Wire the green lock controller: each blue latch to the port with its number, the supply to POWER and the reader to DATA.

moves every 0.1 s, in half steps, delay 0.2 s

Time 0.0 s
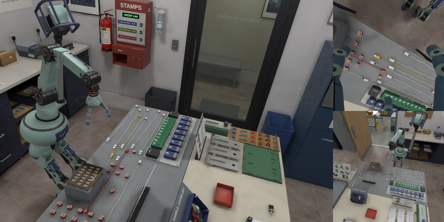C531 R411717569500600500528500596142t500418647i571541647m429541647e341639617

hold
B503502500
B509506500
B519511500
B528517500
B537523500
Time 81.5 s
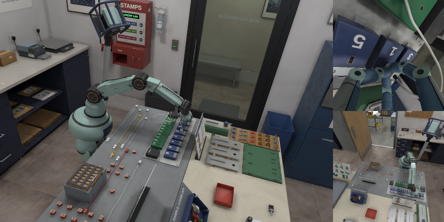C531 R561771655516582555523442578004t500496640i513504645m488503644e473686638

R503520503t500501500
R503520503
hold
hold
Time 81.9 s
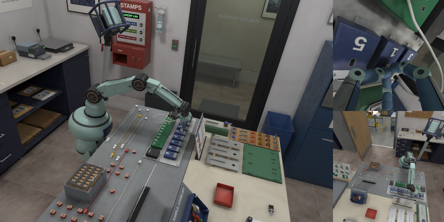C531 R561772655517580557523441577004t500497640i513505645m488503643e474687637

R501518504
R501520504
R501522504t500508494i473487481m525489483
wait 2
R502520506t500507496
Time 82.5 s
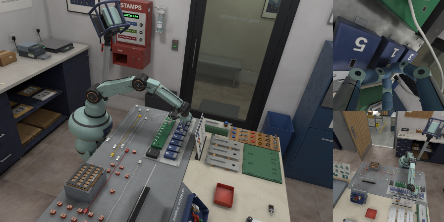C531 R561772655517580557523440577004t500497639i513505644m488503643e474687637

hold
hold
hold
R502520506
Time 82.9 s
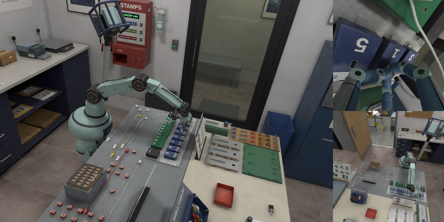C531 R561772655517580557523441577003t500498639i513505644m488503643e474687637

R502522506
R502524506
hold
hold
hold
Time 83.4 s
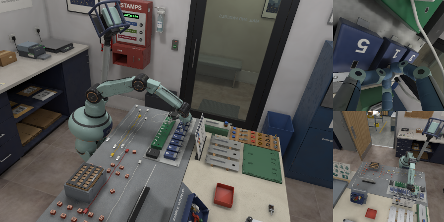C531 R561773654517580557523440577002t500499638i513504644m488503643e474688637

R502520509484500506500t500503499i475489484m523491486
R503518510469500510500t500502499i476490485m521492487
R505514512463500512500t500500501i477491486m520493488
R502512509465500511500i478491487m519494489
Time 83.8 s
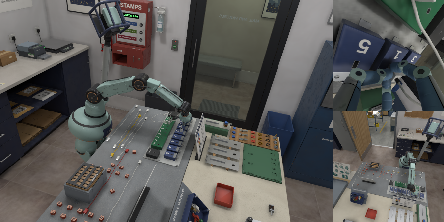C531 R561773655514586548524450583002t500500638i513504644m487502643e474686640

R498500501477500506500i479492488m519494490
R496492495i484494492m514496493
R496492495497502500500t500500499i494498498m505499498
Rt500500499i501500499m500500499
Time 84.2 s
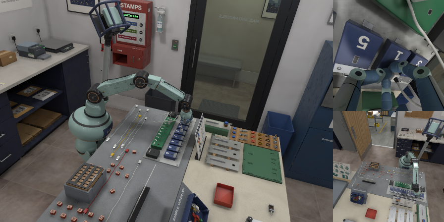C531 R561773655509594534527465590003t500499639i513504645m487502644e474685645

Rt500497499i503502499m498502499
Rm497503500
Rt500497500i503502500
Ri501501500
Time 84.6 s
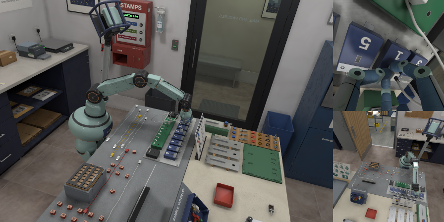C531 R561772654510594533527465590007t500496638i515505644m485503643e473683645

Rt500495503i501501501m500502501
R500498500497500500500t500490506i501503502m499504502
R501488507481500505500t500489506i501504502m499504502
R502474512463498512500t500491504i501503501m499504501
R504468515455500514500t500494502m499503501
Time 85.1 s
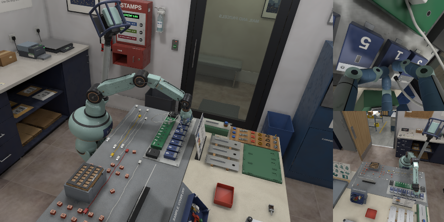C531 R561772654510595531528468591016t500489642i517507646m483506645e473683646

R503472513458500512500t500500502i496499500m503500501
R502482509472500508500t500501502
Rt500502501
R499500498t500504500i496498500m504498500
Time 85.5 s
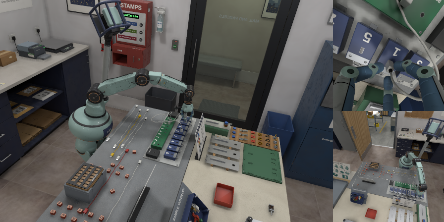C531 R561765656501600502529498596021t500483646i516509646m484509646e476686656

Rt500505500i496498500m504498500
Rm504498500
Rm502499500
Rt500504498i494497497m506497497
